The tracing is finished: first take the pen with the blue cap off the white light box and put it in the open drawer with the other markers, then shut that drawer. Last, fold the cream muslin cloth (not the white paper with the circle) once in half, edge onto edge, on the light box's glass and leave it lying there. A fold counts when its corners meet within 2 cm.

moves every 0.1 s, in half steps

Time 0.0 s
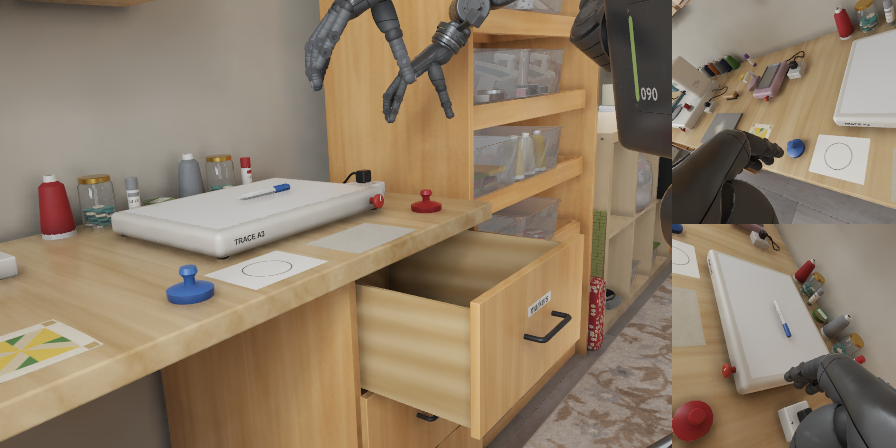C514 R542521544500600500400500493096t515488623i521606624m504606625r487607622l472604602e641446551 L509502440500600500600500507096t515512623i521394624m504394625r487393622l472396602e544463366

R505502504 L504502501
Rm500498500
Ri498500500m500481499r500489501l500498501
Ri496500500m500456485r500458494l502476507
Ri495500500m502445462r502437467l506446496
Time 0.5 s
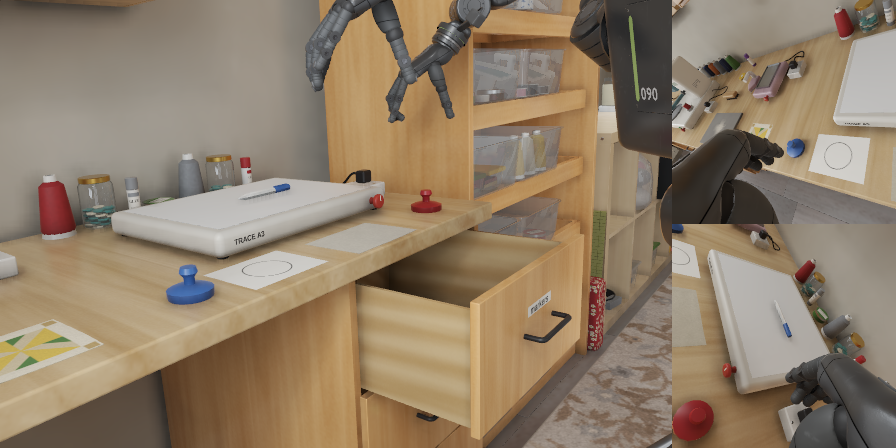C514 R542521544500600500400500493092t515488623i519606624m504584623r487590622l472597605e641446551 L510502440500600500600500507096t515512623i521394624m504394625r487393622l472396602e544463366

Rm502459456r503450447l507439468 L501500503
Ri498500500m502483469r502477457l505462455
Rl501489465
Rm500499494l500500486
Rm500500496r500500498l501500497
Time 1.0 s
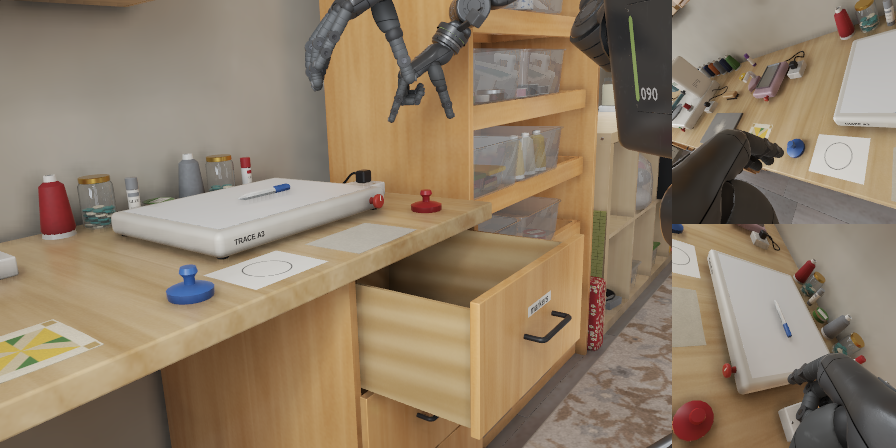C514 R542521544500600500400500493072t515488623i515605624m506544577r490539570l478538563e641446551 L509502440500600500600500507096t515512623i521394624m504394625r487393622l472396602e544463366

R502502505m500500497r500500498l501500498
R499504502500498500500r500500498
R494508493501492498500r500500498l500500498e462492511
R488514487502488494500r500500498e452500520
R482520480505484493500l500500499e441508527
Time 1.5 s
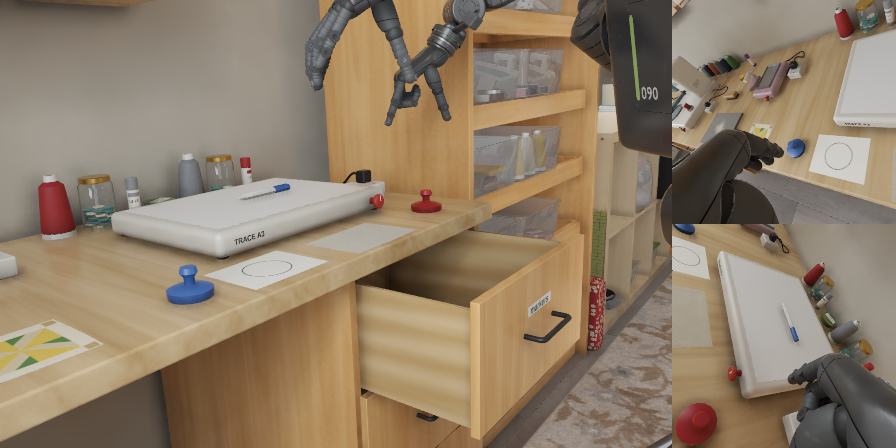C514 R540523542503600501401503487072t515488623i515605624m506544575r490539567l479538561e638447554 L510502440500600500600500507096t515512623i521394624m504394625r487393622l472396602e544462366

R476524474507482492500r500501499l500501499e432516532
R468524466507480494500r500501499e424528537
R462526464508480497500e418540542
R458526463509480499500e415554545
R454524463508482501500e410570545
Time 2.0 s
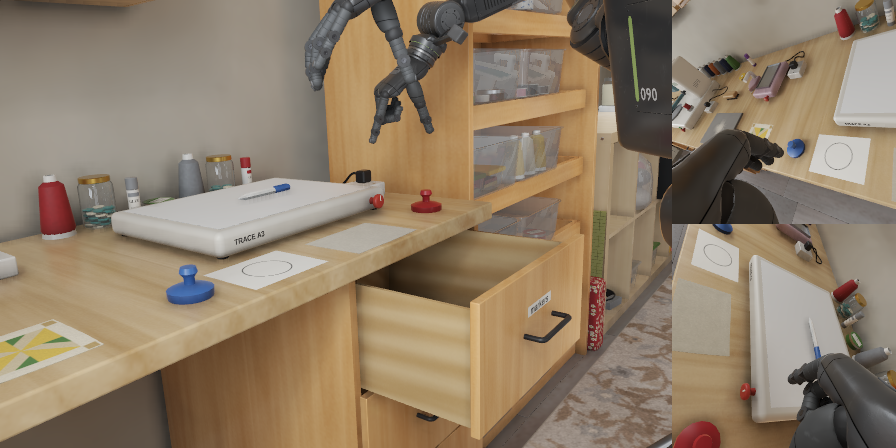C514 R531528533506599508404508472072t515488623i515605624m506544575r490540566l479539560e624456563 L509502440500600500600500507096t515512623i521394624m504394625r487393622l472396602e544463366

R451520464507486505500e410582541
R447518469507492509500e413598538
R446512473505498515500e419614533
R445508481502506518500e425626527
R449504494499514519500e432624517 L503502503
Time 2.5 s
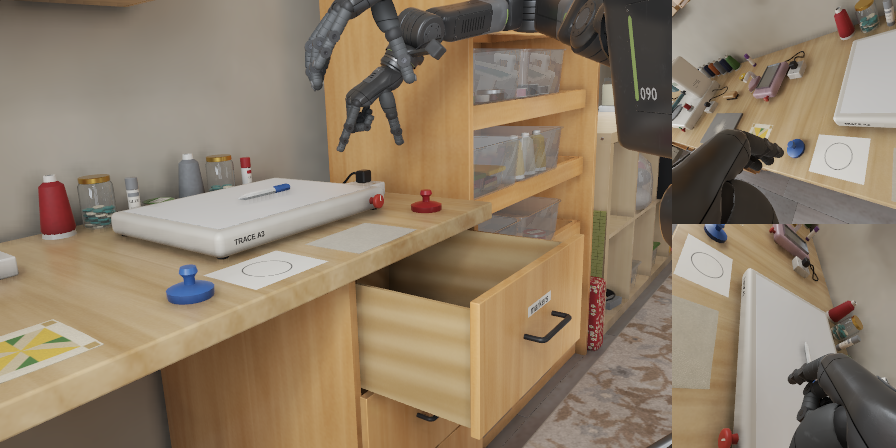C514 R514531524496599513405500469072t515488623i515606624m506544575r490540566l479539560e609474570 L509502440500600500600500507096t515512623i521394624m504394625r487393622l472396602e544462366

R454504508495524519500e443622510
R462502522493530519500
R476538525503524510500e447688493
R490554526490534505500e452748473
R486502553478544519500e471720463
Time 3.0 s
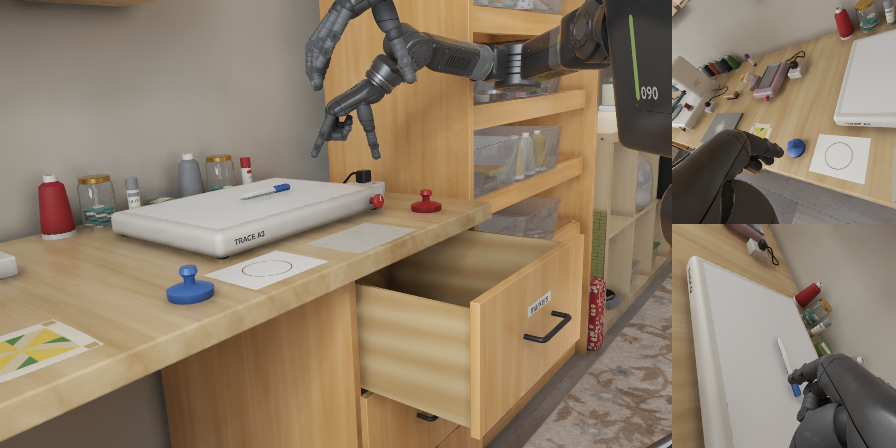C514 R503536528488599510401489496072t515488623i515606624m506544575r490540566l479539560e600504570 L509502440500600500600500507096t515512623i521394624m504394625r487393622l472396602e544462366

R489476562478546524500e484630464
R495486554487538517500e478566473
R503516537489530507500e478544479
R504514534492524505500e479530483
R505514526493516502500e478518490
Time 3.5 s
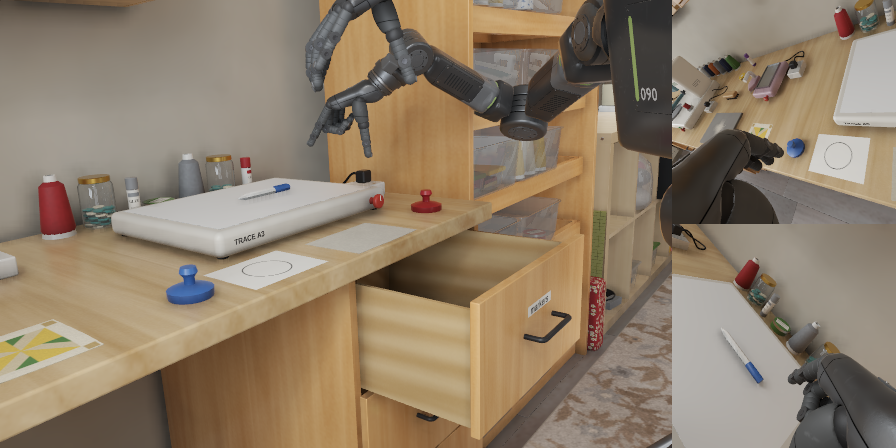C514 R501534539479598504406478526072t515488623i515606624m506544575r490540566l479539560e602527563 L510502440500600500600500507096t515512623i521394624m504394625r487393622l472396602e544463366

R506508517496510500500e477504493
hold
hold
L503502503
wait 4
R507506505
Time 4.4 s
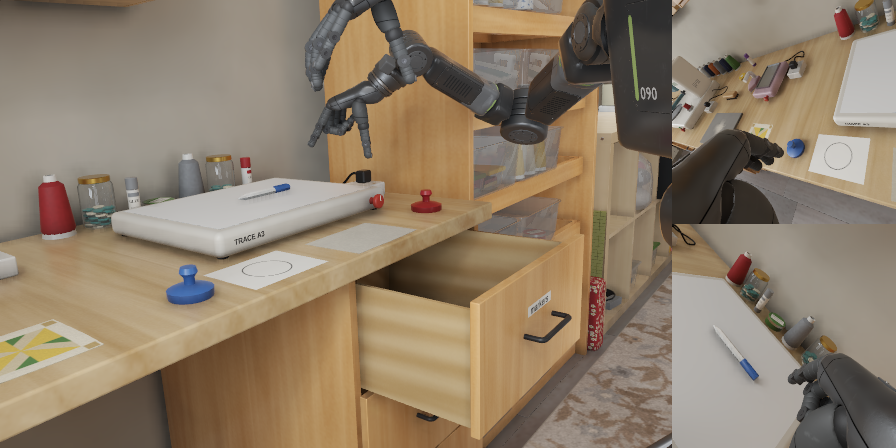C514 R501534540479598503407479529072t515488623i515606624m506544575r490540566l479539560e602528562 L509502440500600500600500507096t515512623i521394624m504394625r487393622l472396602e544462366

hold
hold
hold
R497504501500502500500t500503501i500498501
R489504502499504497500t500508502i500492502
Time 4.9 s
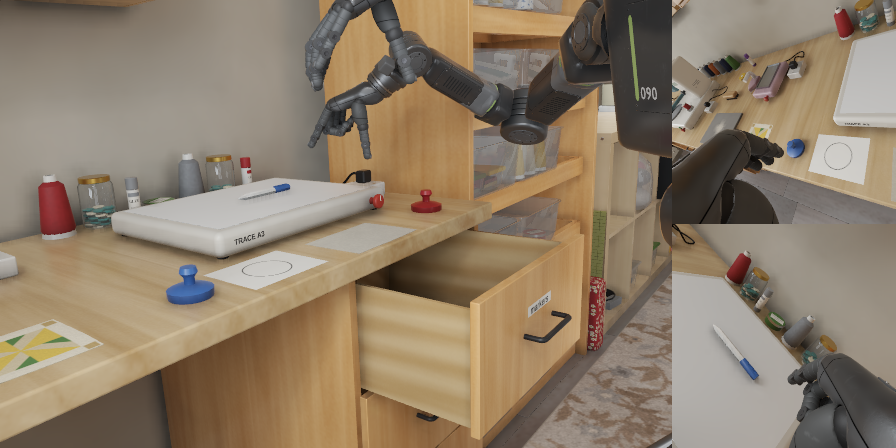C514 R501535540479598504407479530071t515488623i515605624m506544575r490540566l479539560e602529562 L510502440500600500600500507096t515512623i521394624m504394625r487393622l472396602e544462366

R480504501497508497500t500511501i500488501
R474504501498512495500t500512500i500489500
R468506501498514495500t500510500i500493499
R461506500497516492500t500511500i500492500
R456506498495516492500t500513500i500488500
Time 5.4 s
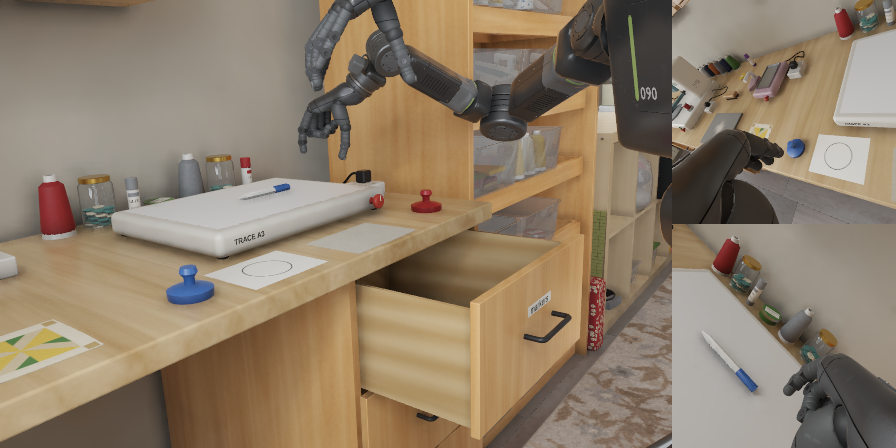C514 R492535539486599503410486541043t515507625i515587626m506544575r490540566l479539560e591526561 L509502440500600500600500507096t515512623i521394624m504394625r487393622l472396602e544462366

R452504497497516492500t500511500i500489500
R452506497497518492500t500510500i500490500
R454506498497518492500t500509500i500493500
R454504498497518492500t500508500
R454504498497516492500t500502500i500495500
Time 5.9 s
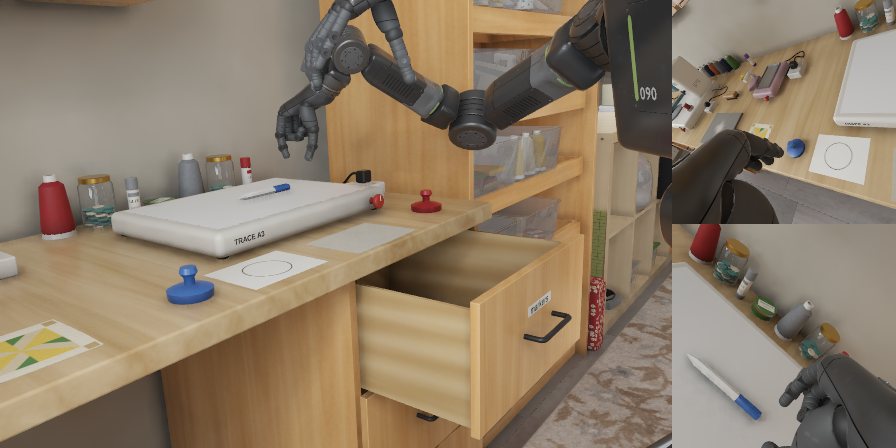C514 R479536538494600502417493555022t515522625i516574626m506544575r490540566l479539560e573527552 L509502440500600500600500507096t515512623i521394624m504394625r487393622l472396602e544462366

R456504496498516495500i500498500
R460506498498516495500t500506499i500492499m500500499r500500499l500500499
R467506498498514495500t500502500i499498500l501500500
R474506501498510495500t500505499i500494499l500500499
R482504502499506497500t500498500i500502500m500500501l501500500
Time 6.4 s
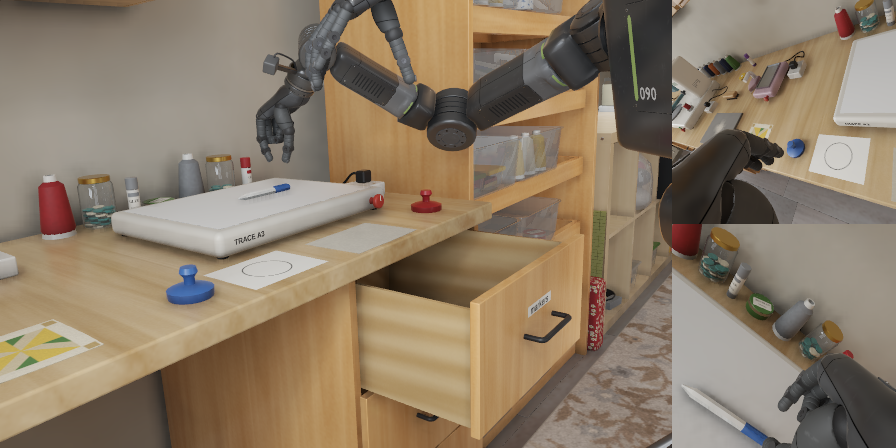C514 R470536537499600501423499564015t515525624i515567625m506544574r490540566l479539559e560526543 L509502440500600500600500507096t515512623i521394624m504394625r487393622l472396602e544462366

R489504502499506497500i500502500m500500501
R496504500l500500501
hold
hold
R496524494
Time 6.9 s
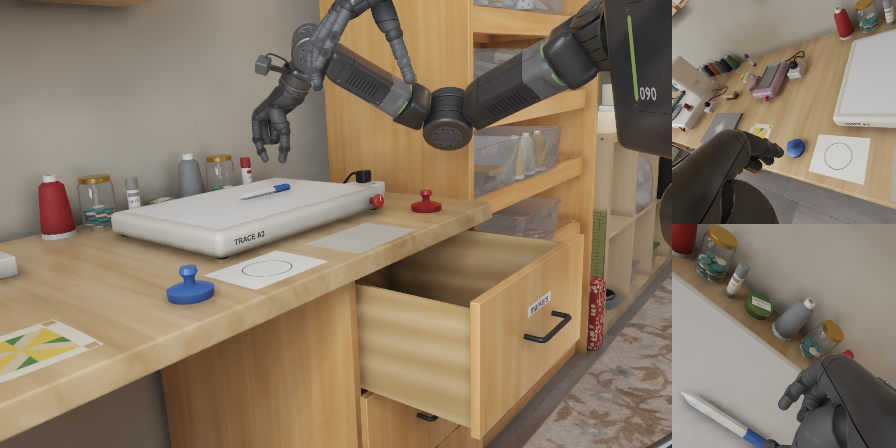C514 R468536537500600500424500565019t515523624i516570625m506544575r490540566l478539560e558525542 L510502440500600500600500507096t515512623i521394624m504394625r487393622l472396602e544462366

R489548483
R484568475
R485570477
R489558483
R493542489
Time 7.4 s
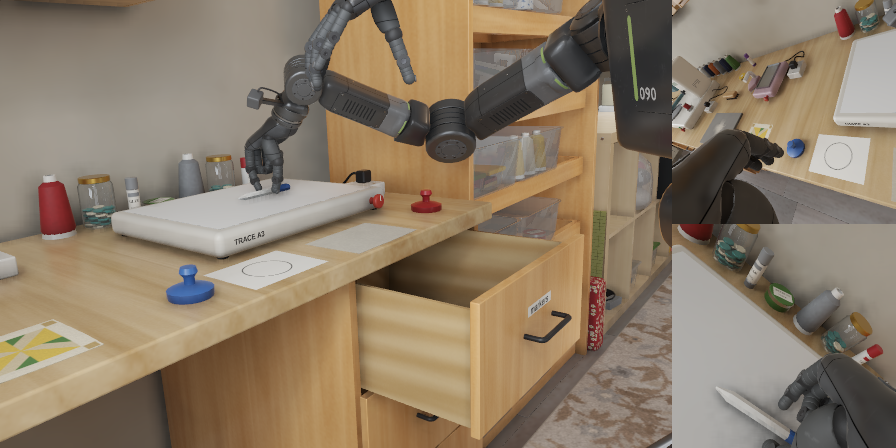C514 R464551531500600500424500565019t515523624i516570625m506544575r490540566l478539560e558530537 L509502440500600500600500507096t515512623i521394624m504394625r487393622l472396602e544462366

R499522497
R503514499
hold
Ri499500500
hold
hold
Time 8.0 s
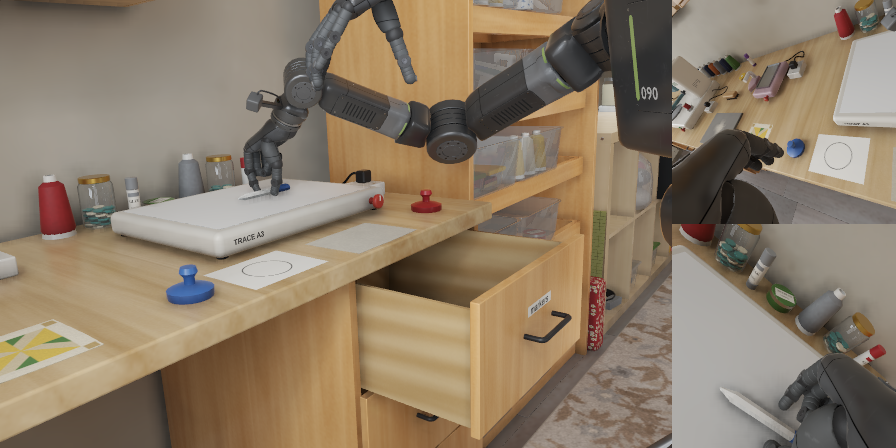C514 R464551531499600500424499565019t514523624i515570625m506544575r490540566l478539560e558531536 L510502440500600500600500507096t515512623i521394624m504394625r487393622l472396602e544462366

Rt502500501
hold
hold
Ri500501500
R503514503500500500500t502500500
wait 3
R506514502t503500501
Ri500500501
hold
Rt502499500i500499500
hold
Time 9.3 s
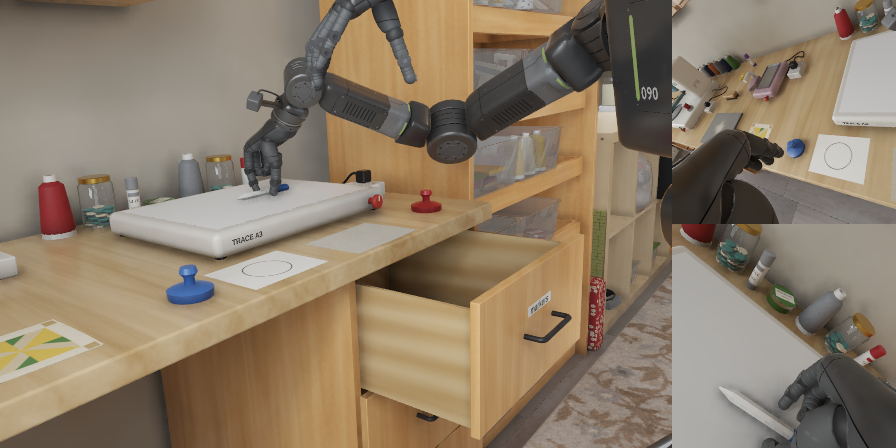C514 R464551531499600500424499565018t516524625i515571626m506544575r490540566l478539560e558531537 L510502440500600500600500507096t515512623i521394624m504394625r487393622l472396602e544462366

hold
Rt501499500
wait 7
Rt500499501i499499500
hold
hold
hold
hold
Rt499498500
hold
Ri500500499
Rt499498500
hold
Ri500501500
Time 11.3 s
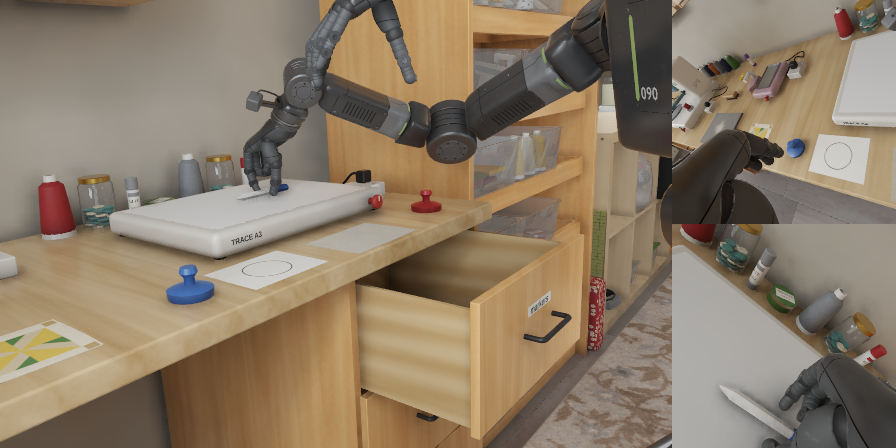C514 R464551531499600500424499565018t516524624i515570625m506544575r490540566l478539560e558531536 L510502440500600500600500507096t515512623i521394624m504394625r487393622l472396602e544462366

R505510504t499504500i500498501e483492487
R505506504
R505502504i500496500
Rt500504500i500495500
Rt500504500i500494500
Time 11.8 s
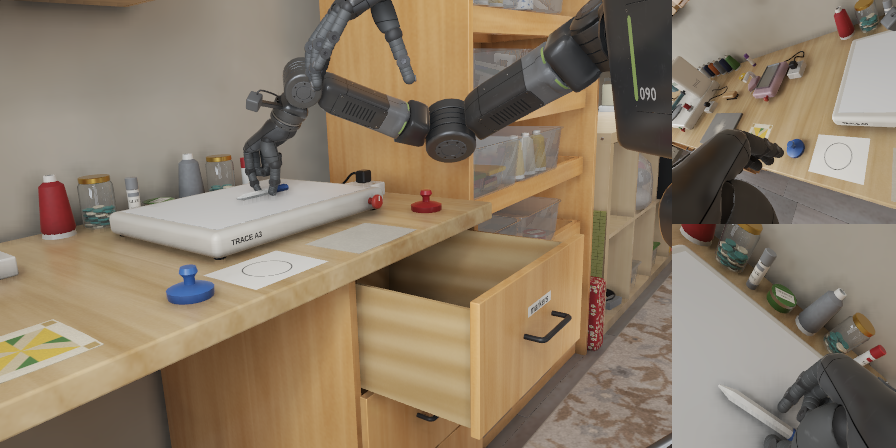C514 R464551531499600500424499565012t515528624i515566626m506544574r490540566l478539560e558530537 L509502440500600500600500507096t515512623i521394624m504394625r487393622l472396602e544462366

Rt500504500i500495500
Rt500504500i501494500
Rt500504500i501494500
Rt500504500i501494500
Rt500504500
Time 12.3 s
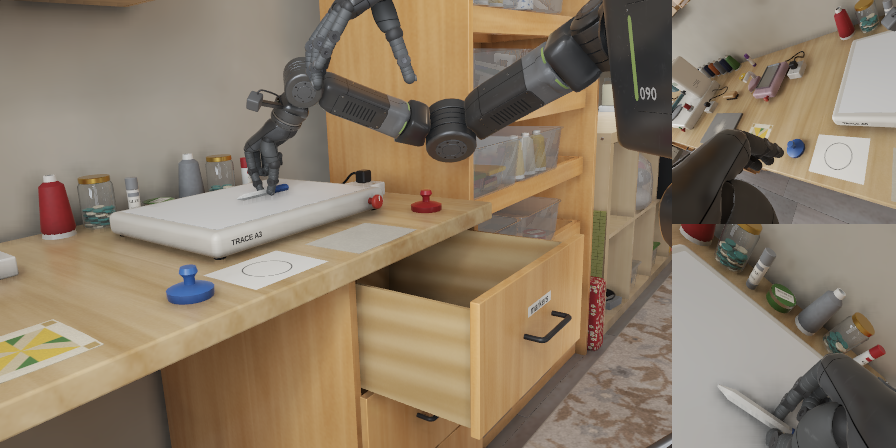C514 R464551531499600500424499565002t515534624i516559626m506544574r490540566l478539560e558530537 L510502440500600500600500507096t515512623i521394624m504394625r487393622l472396602e544462366

R506496500t500500499
R515480495499500497500t501506498i501492497m500500499l500500499
R534470485500500496500t501512496i502486495m500500497r500500497l501500497
R559474469499500491500t502517494i503484493
R583484456498502489500m500500497r500500497
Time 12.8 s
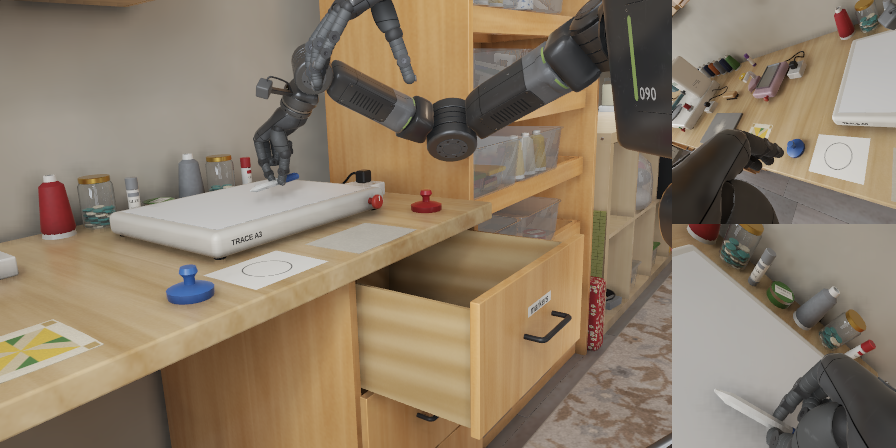C514 R472546526504600500424503565000t515535624i517556625m506544572r490540563l479539557e559530539 L509502440500600500600500507096t515512623i521394624m504394625r487393622l472396602e544462366

R595488448497502486500t502517494m500500497r500500497l501500498
R600490446497502484500i502484494m500500497l501500498e496504494
R595488446497500484500t502516495m500500497r500500497l500500498e494458528
R595490446497500484500m500500497r500500497l500500498e492406555
R598490450497502484500e490380556
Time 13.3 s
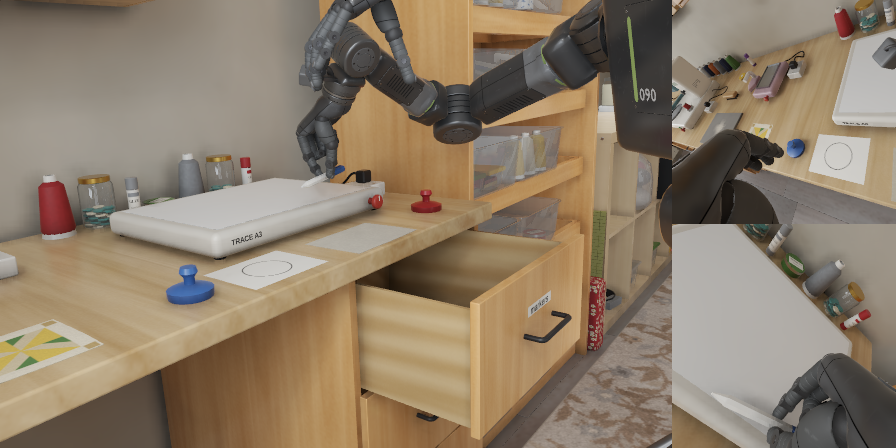C514 R496542512515599499425512566000t515535624i518557626m506544567r490540559l479540554e563524547 L509502440500600500600500507096t515512623i521394624m504394625r487393622l472396602e544462366

R603492449498504482500m500500497r500501498l500501498e482386532
R603490447498504482500e476398512
R602490446497502484500m500500497r500501498l500501498e471412498
R602490446496502483500e468424488
R602494446496502481500e462438477
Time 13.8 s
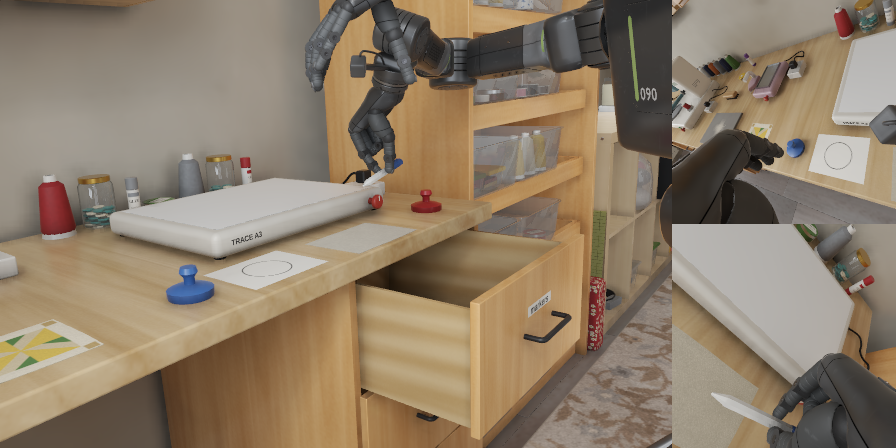C514 R522539497528596498429522567000t515535624i518557626m506544563r490541557l478541552e563500555 L509502440500600500600500507096t515512623i521394624m504394625r487393622l472396602e544463366

R600504446498502482500t503516494m500501499r499502499l500501499e454454468
R595524448497502484500e453472465
R589548452495502485500e456480464
R577566461493502489500e460480464
R568580468493502491500e461492462
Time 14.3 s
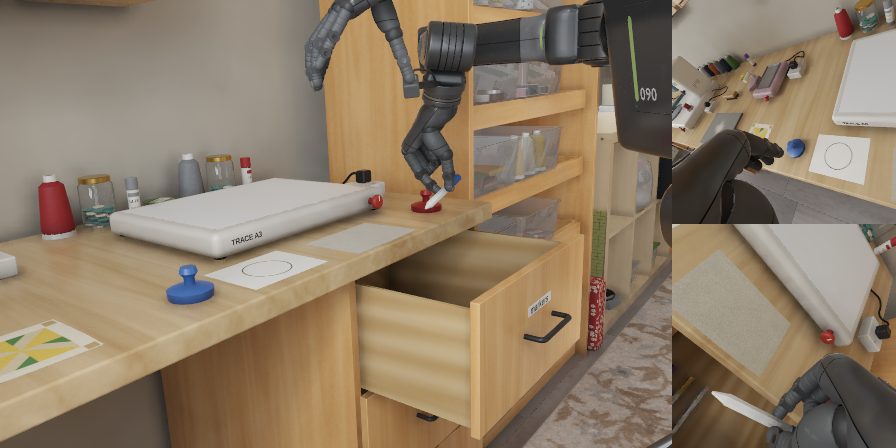C514 R544549485539592495433532567000t515536624i518557626m506545563r490542556l478542551e558492551 L509502440500600500600500507096t515512623i521394624m504394625r487393622l472396602e544462366

R552576475494502493500e462512464
R539564483496502494500
R523540490497502497500
R512520496
hold
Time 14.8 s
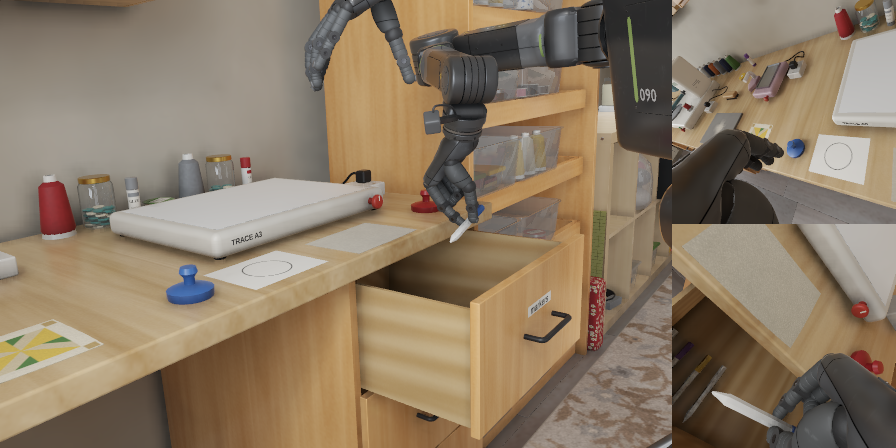C514 R551560481542591492435536567000t515536624i518557626m506545563r490542556l478542551e554496548 L509502440500600500600500507096t515512623i521394624m504394625r487393622l472396602e544463366

hold
Rt504515495r500501500
hold
hold
R500502504
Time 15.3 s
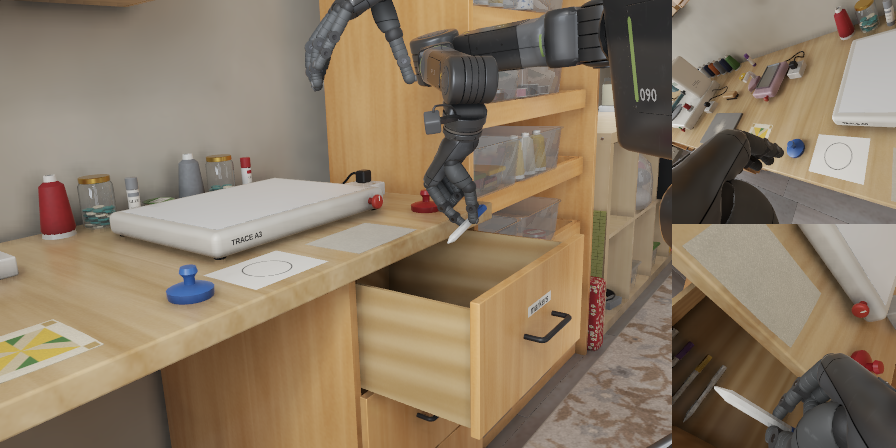C514 R551560481542590492435536567000t517535624i518557626m506545563r490543556l478542551e554496548 L509502440500600500600500507096t515512623i521394624m504394625r487393622l472396602e544463366

hold
hold
hold
R506522507 L511510498499508502500
R511546511499498502500 L522518493501516503500
R518574515501496503500 L534530489503526503500
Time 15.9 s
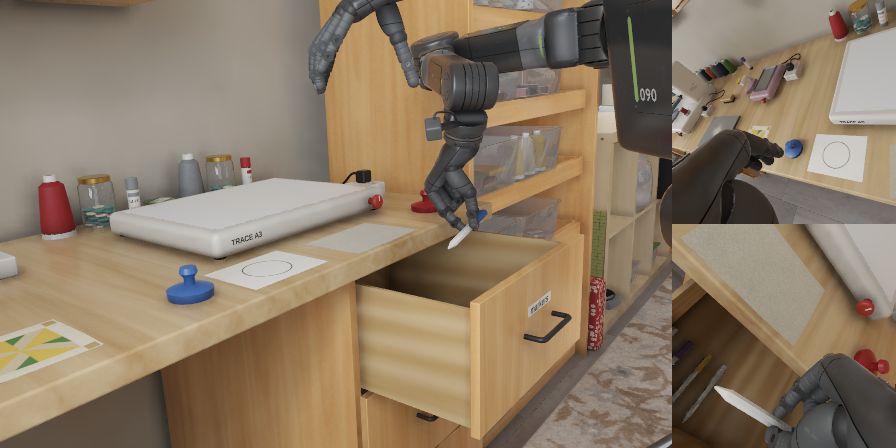C514 R551562482542590491435536567001t517535624i518557626m506545563r490543556l478542551e555498549 L511503439499600500600501504096t515512623i521394624m504394625r487393622l472396602e544464364

R523588517500496504500 L542536486503532503500
R526600521500496504500e496544488 L547540484503536503500
R525604524500496504500e500542489 L548542482503538503500
R521606529500496504500e504542491 L548542482503538503500
R517602534500498506500e507542492 L548542482503538503500
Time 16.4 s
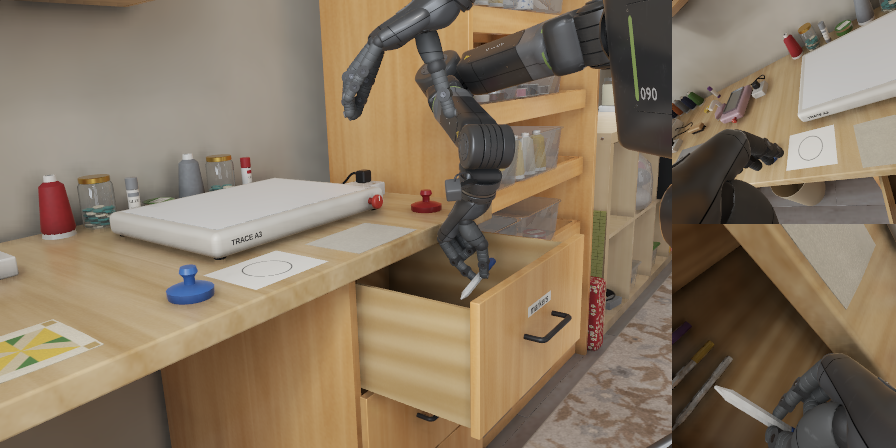C514 R556585486540592494432534565001t517535624i518557626m506545563r490543556l478542551e559509550 L521512435497600504597504475096t515512623i521394624m504394625r487393622l472396602e546472349

R512602541501498509500e510538497 L548542482503538503500
R506598545501500509500e511534498 L548542482503538503500
R503588542499500508500e508528495 L548542482503536503500
R503576537500500506500 L549544482503538503500
R501560526 L548542482503538503500
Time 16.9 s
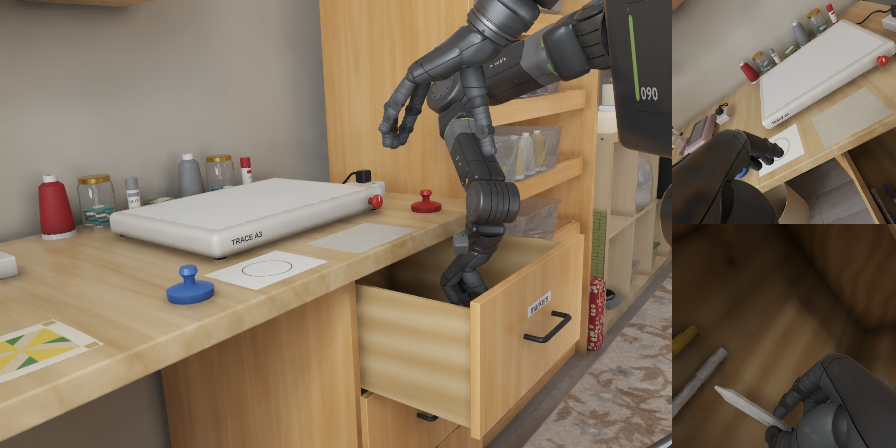C514 R558610497534594494429530564001t517535624i518557626m506545563r490543556l478542551e565517552 L533524429495599509581509442096t515512623i521394624m504394625r487393622l472396602e551482334

R500546517 L547542484503538503500
R500540511499500502500 L548544482503538503500
R499534508 L549544482503538503500
R500522504 L549544482503538503500e563530434
L549542484503538503500
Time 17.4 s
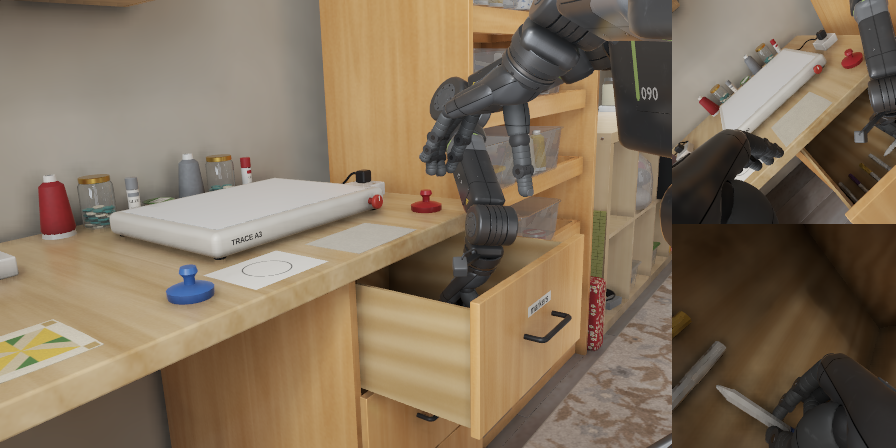C514 R558619499533594494429529564001t516535624i518557626m506545563r490543556l478542551e565521551 L545534424495599513557514419096t515512623i521394624m504394625r487393622l472396602e561492321

L547542484503538503500
L546542485503534503500
L531528492501522503500
L515514499500510500500
hold
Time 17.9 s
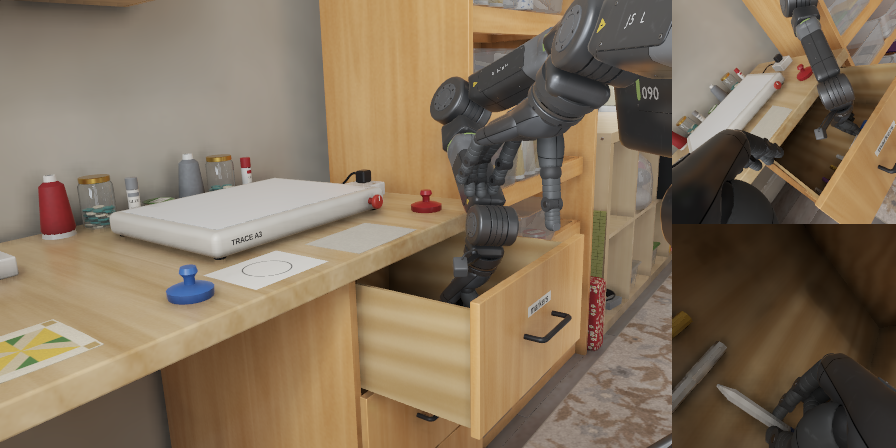C514 R558619499533594494429529564001t516535624i518557626m506545563r490543556l478542551e566521551 L553541420496598517536517408096t515512623i521394624m504394625r487393622l472396602e569496314

hold
hold
Rt501508498i500491497 L512512509500504500500
Rt501500500i500499500 L521524512499508502500
Rt500499500i500501500 L531536514499514502500
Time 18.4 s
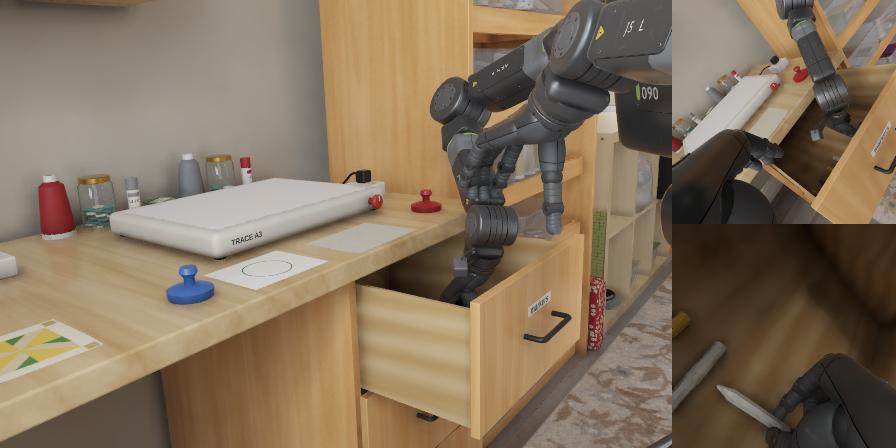C514 R558619499533594494429529564002t516534624i517557626m506545563r490543556l478542551e566521551 L554543421496598517534518408096t515512623i521394624m504394625r487393622l472396602e569498314

Rt500499500i500502500 L537544516501520503500
Rt500499500i500502500 L542552518501522503500
R502500501t500498500i500503500 L547560518501524503500
R503480497t500494500i499508500m500499504r500498503l500499503 L545564517502526501500
R504454491t499495500r500497504e481480495 L539566515504524501500
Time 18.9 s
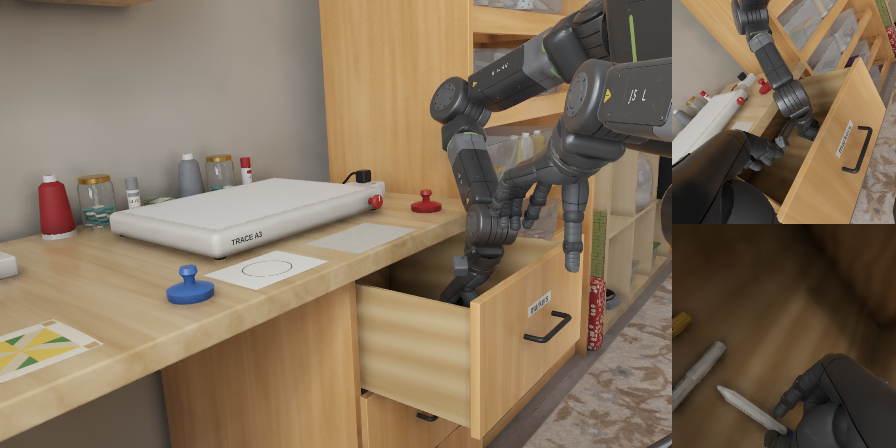C514 R558619499533594494429529564006t516532624i517560626m506545563r490543556l478542551e566520551 L563554424497598519517519403096t515512623i521394624m504394625r487393622l472396602e569507316

R502426477501500498500t499498500i498504500m500499508r500498507l501498506 L534568513506518502500e518522492
R503410465500500496500m500500505l501499503 L528572511507510503500e526528488
R500400455499500491500m500501504r500499503l500500503 L522576508510504502500e533530487
R498398454499502491500m500500502r500500502l500500502 L519578507513502501500e535530486
R490396458499502491500m500500502r500500502 L513578505515500501500e528522487
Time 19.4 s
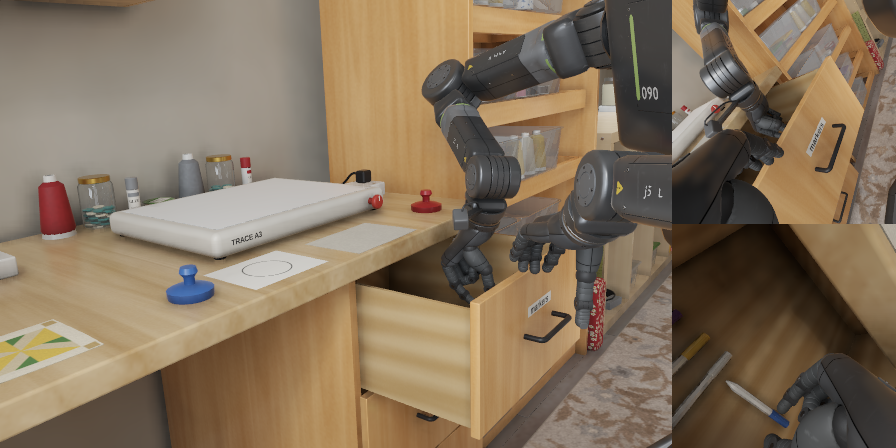C514 R558598491536593494430532564011t515528624i515566626m506544571r490540563l478540557e561512551 L569571426498596526507527404096t515512623i521394624m504394625r487393622l472396602e575518316

R486392465m500500502r500500502 L509578504515500501500e520516493
R480390473500502496500m500500502l501500501 L509576505513500501500e509512499
R478390479500504496500m500500502r500500501 L509572505513500501500
R477394481500504496500 L509566505510500502500
R479402483500504496500l500499501 L507556505508500501500
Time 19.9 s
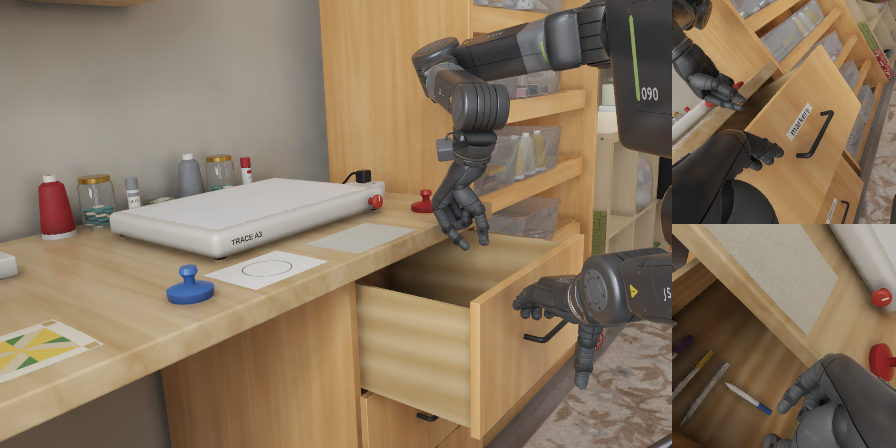C514 R553567482540591493433535566011t515528624i515566626m506544574r490540566l479540559e555500549 L570591426498592539506539408096t515512623i521394624m504394625r487393622l472396602e580527316

R483420487 L506542507508500501500
R488444491499502497500e470454472 L507530505
R495472496
L504504506
hold
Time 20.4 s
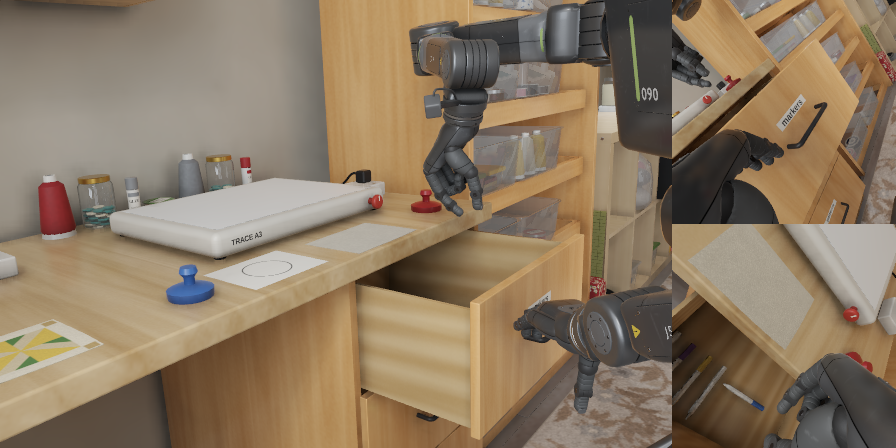C514 R550554479542591492435536567011t515528624i515566626m506544574r490540566l478539560e553492547 L570598426497591542506542410096t515512623i521394624m504394625r487393622l472396602e580529317

hold
hold
hold
L506502507
L507502509
hold
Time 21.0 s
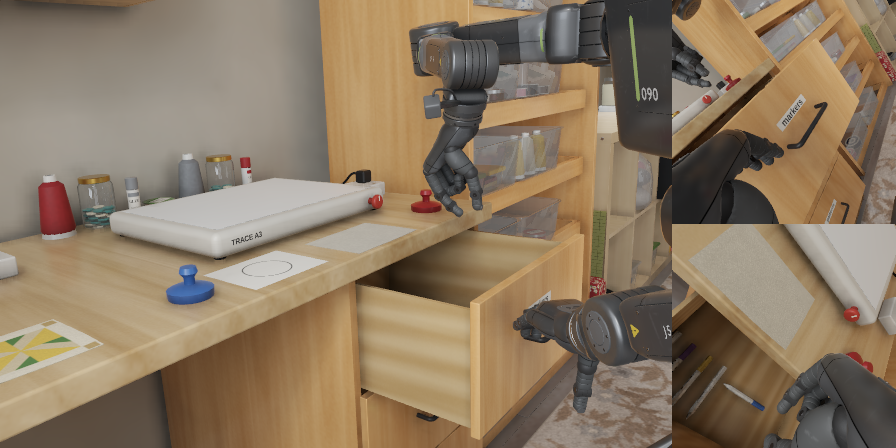C514 R550554479542591492435536567011t515528624i515566626m506544574r490540566l478539560e553492547 L570598426497591542506542409096t515512623i521394624m504394625r487393622l472396602e580529318

hold
hold
R490498505501508503500t500498500i500502500e479482477 L494502517
R476494506502514507500t500492500i500507500e478468474 L480502529
R459486508505522510500t500487500i500513500e475468471 L462500543
R451484511506528513500t500483500i500516500e476476474 L453500551
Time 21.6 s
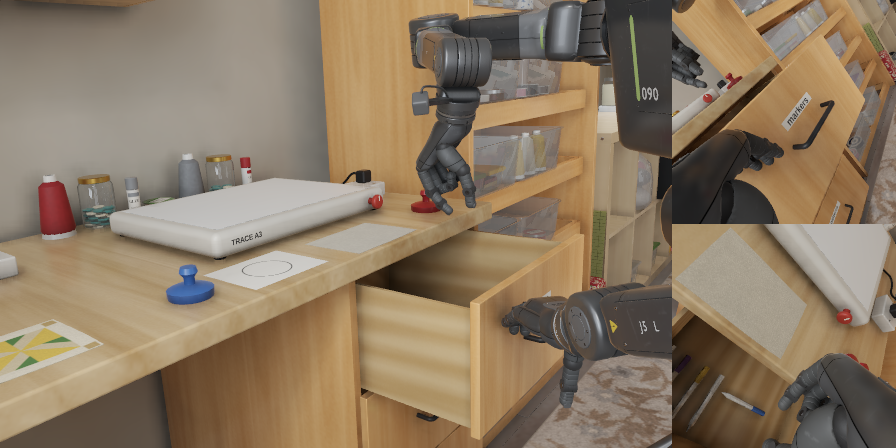C514 R547553480538592490438534571018t515524624i515570626m506544574r490540566l478539560e553488546 L567598429498591542506542409096t515512623i521394624m504394625r487393622l472396602e575530321

R444482511507532515500t500486500i500514500e473466469 L442500557
R444484513507534515500e472464466 L433502564l495495498
R441486514507534515500e471462459 L432500566l493495498
R444490513508532514500e469462456 L435500565r497497499l492494497
R447492510510532514500e465464446 L435500563
